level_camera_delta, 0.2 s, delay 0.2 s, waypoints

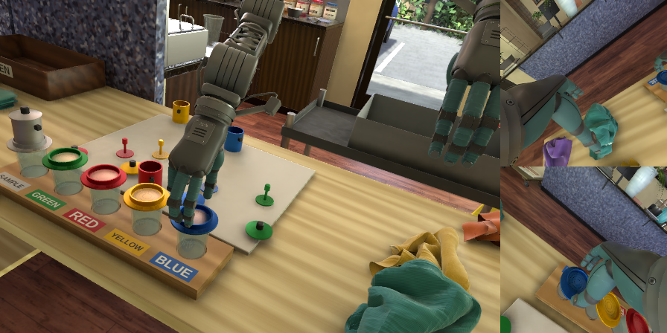R -33 351 481, -1 100 0, -36 0 -93, 65, tips 15 7 124, 24 87 125, 6 87 125, -10 40 66. L 267 148 413, 0 100 0, 45 0 89, 96, tips 15 12 123, 21 -106 124, 4 -106 125, -13 -107 122. Camera 471, 8 49 87, 99 -15 0

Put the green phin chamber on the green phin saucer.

R497487537500501500499t500500500i500500500m500501500r500500499 L500500500
